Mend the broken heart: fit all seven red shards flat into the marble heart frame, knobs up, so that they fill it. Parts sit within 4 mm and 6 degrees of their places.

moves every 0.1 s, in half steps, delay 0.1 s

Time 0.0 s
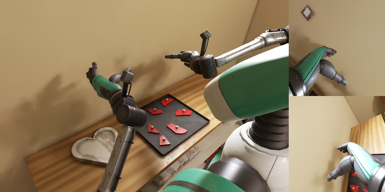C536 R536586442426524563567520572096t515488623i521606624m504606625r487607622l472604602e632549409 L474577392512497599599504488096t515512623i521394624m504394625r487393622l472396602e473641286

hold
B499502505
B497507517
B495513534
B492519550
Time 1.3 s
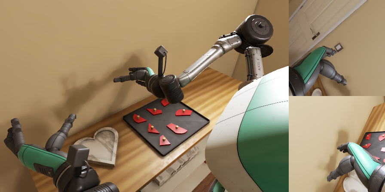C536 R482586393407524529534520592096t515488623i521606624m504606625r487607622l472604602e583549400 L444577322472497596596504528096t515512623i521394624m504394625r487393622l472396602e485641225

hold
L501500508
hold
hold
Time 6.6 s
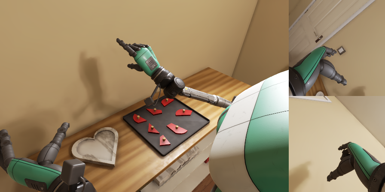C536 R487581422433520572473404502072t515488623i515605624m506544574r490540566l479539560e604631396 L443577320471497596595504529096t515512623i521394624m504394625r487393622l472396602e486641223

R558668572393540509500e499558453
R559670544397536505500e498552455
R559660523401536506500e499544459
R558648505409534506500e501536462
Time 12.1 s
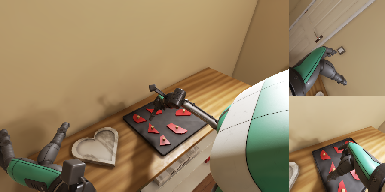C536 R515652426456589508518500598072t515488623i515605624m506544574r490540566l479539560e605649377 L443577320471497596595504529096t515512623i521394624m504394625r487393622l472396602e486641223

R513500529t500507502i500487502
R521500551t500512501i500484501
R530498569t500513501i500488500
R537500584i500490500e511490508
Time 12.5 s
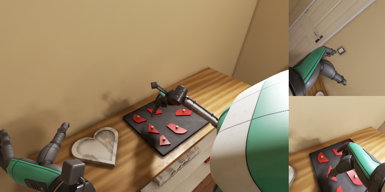C536 R519652435456590508518500598053t515499625i515589625m506544574r490540566l479539560e606648377 L443577320471497596595504529096t515512623i521394624m504394625r487393622l472396602e486641223

R542500593t500505499i500489500e510488512
R543500599t500504499i500489500e507486518
R543498599t500508499i500489499e501486518
R543502599t500510500i500488500e498484522
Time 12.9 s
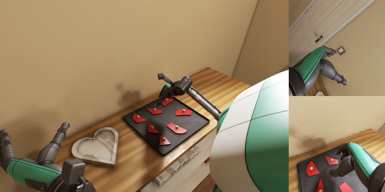C536 R527652454456590507517501598039t515507625i515576625m506544574r490540566l479539560e607645381 L443577320471497596595504529096t515512623i521394624m504394625r487393622l472396602e486641223

R543506599502502500500t500510500i500495500e496482524
R541516597t500511500i500496500e496484524
R539524595t500510500i500497500e494484523
R537544586t500510500e490488519
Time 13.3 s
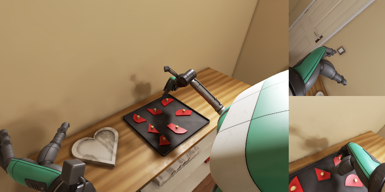C536 R534654471456589508518500598024t515518625i515570625m506543574r490540566l479539560e607643384 L443577320471497596595504529096t515512623i521394624m504394625r487393622l472396602e486641223

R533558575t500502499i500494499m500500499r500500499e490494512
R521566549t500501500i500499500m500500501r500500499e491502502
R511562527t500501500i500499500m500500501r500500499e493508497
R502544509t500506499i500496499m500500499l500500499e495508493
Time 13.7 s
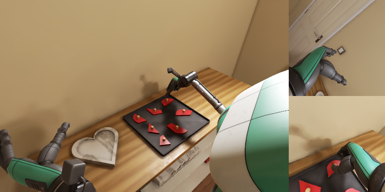C536 R540666485456589508518500598017t515523624i516567625m506543574r490540566l479539559e604641387 L444577320471497596595504529096t515512623i521394624m504394625r487393622l472396602e486641223

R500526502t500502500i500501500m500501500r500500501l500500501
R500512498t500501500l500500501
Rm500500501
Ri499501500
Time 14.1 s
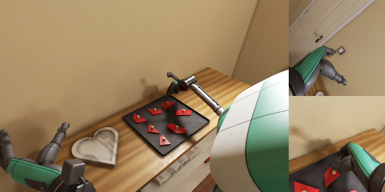C536 R541670485456589508518500598015t515526624i516567625m506544574r490540567l479539560e604642386 L443577320471497596595504529096t515512623i521394624m504394625r487393622l472396602e486641223

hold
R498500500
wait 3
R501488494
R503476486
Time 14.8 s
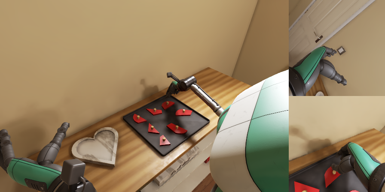C536 R540669485456589508518500598015t515526624i515567625m506544575r490540567l479539560e604642386 L443577320471497596595504529096t515512623i521394624m504394625r487393622l472396602e486641223

R503478474
R504490468
R504504466
R504508470
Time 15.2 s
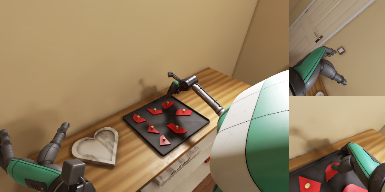C536 R541667480456589509518500598015t515526624i515567625m506544575r490540567l479539560e606643384 L443577320471497596595504529096t515512623i521394624m504394625r487393622l472396602e486641223

R502516480
R499514492
R498512498
R500506500
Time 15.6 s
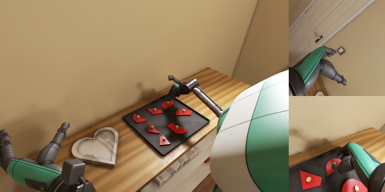C536 R541670476456589508518500598015t515526624i515567625m506544575r490540567l479539560e607645380 L443577320471497596595504529096t515512623i521394624m504394625r487393622l472396602e486641223

hold
hold
hold
R500508500
R500518500
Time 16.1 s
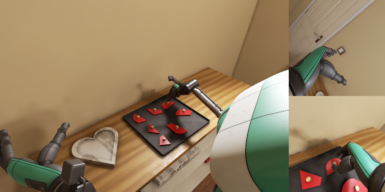C536 R541670477456589508518500598015t515526624i515567625m506544575r490540567l479539560e607646380 L443577320471497596595504529096t515512623i521394624m504394625r487393622l472396602e486641223

R502526498
R502528500t500503500i500498500
R502526500t500505500i500496500
R500518500i500496500
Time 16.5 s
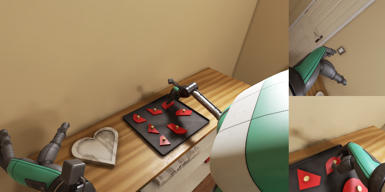C536 R541676477456589508518500598012t515528624i515566625m506543574r490540567l479539560e607647379 L443577320471497596595504529096t515512623i521394624m504394625r487393622l472396602e486641223

R500510498t500504500i500495500
R500506500t500504500i501495500
R500502500t500504500i501495500
Rt500504500i501495500
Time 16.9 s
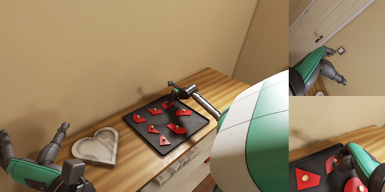C536 R541677477456589508518500598004t515533624i516560625m506543574r490540567l479539560e607647378 L443577320471497596595504529096t515512623i521394624m504394625r487393622l472396602e486641223

Rt500502500i500497500
Rt500503499i500496499m500500499r500500499l500500499
Rt501507497i501493497m500500497r500500497l500500497
R500496500l501500497
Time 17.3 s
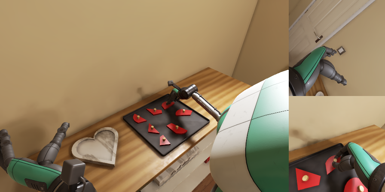C536 R541677477456589508518500598003t515533625i516559626m506543574r490540566l479539560e607647378 L443577320471497596595504529096t515512623i521394624m504394625r487393622l472396602e486641223

R500488500t500509498i501493498m500500497r500500497e505492507
R498472500m500500497r500500497l501501497
R496452497500498500500m500500497r500500497
R482438487500496500500t501507498i501492498m500500497r500500497
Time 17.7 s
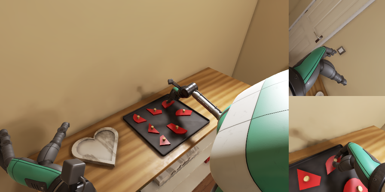C536 R541672476456589508518500598002t515535624i516559626m506544570r490540562l479540555e608646380 L444577320471497596595504529096t515512623i521394624m504394625r487393622l472396602e486641223

R457432468500492500500m500500497r500500497l500500498
R432440449500490500500
R414458437500490500500m500500497r500501498l500501498e485496516
R405474431500488500500
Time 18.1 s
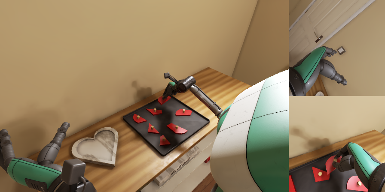C536 R532662469456589506513500599002t515534624i516558626m506544567r490540559l479540553e607645382 L443577320471497596595504530096t515512623i521394624m504394625r487393622l472396602e486641223

R401486429498488500500
R402492427498488500500t501508498m500501499r500501499
R402496427500488500500
R402498427500488500500
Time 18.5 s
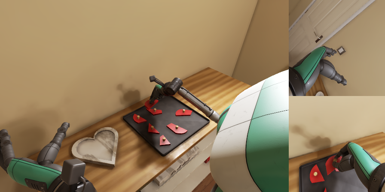C536 R510659453456590502505500600002t515534624i516558626m506545565r490541558l479541552e599645385 L443577320471497596595504530096t515512623i521394624m504394625r487393622l472396602e486641223

R402498427500488502500e452502516
R402498427500488502500e446502516
R402498427500488500500e439504513
R402500427500488500500e430508505
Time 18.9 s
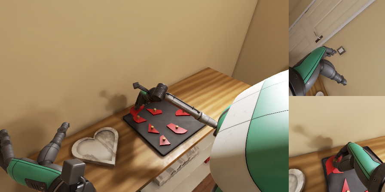C536 R492659441456590500498499600002t515534624i516558626m506545565r490541558l479541552e592646388 L443577320471497596595504530096t515512623i521394624m504394625r487393622l472396602e486641223

R402498427500488502500e427508499
R402502427500488502500e424508494
R402504427500488500500e421506487
R403512429500490500500e420506481
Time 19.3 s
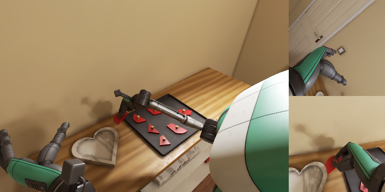C536 R470660424456590496489499599002t515534624i516558626m506545565r490541558l479541552e573648387 L443577320471497596595504530096t515512623i521394624m504394625r487393622l472396602e486641223

R405518429500490502500
R420530438500490502500
R443536457500492500500
R469536478500494500500
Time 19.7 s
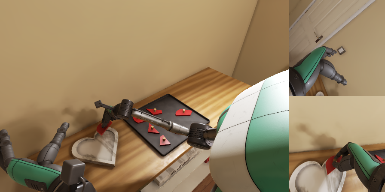C536 R454665412457590493483499598002t515534624i516558626m506545565r490541558l479541552e560649382 L443577320471497596595503530096t515512623i521394624m504394625r487393622l472396602e486641223

R489528492
R498516498
R502508500
hold
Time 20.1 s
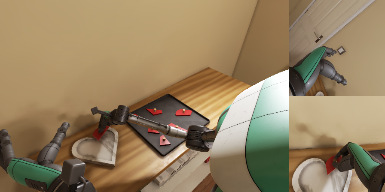C536 R452670411456590492481500598002t515534624i516558626m506545565r490541558l479541552e560650381 L444577320471497596595504529096t515512623i521394624m504394625r487393622l472396602e486641223

hold
hold
R505506497500504502500
R508512491502506502500
R508520491
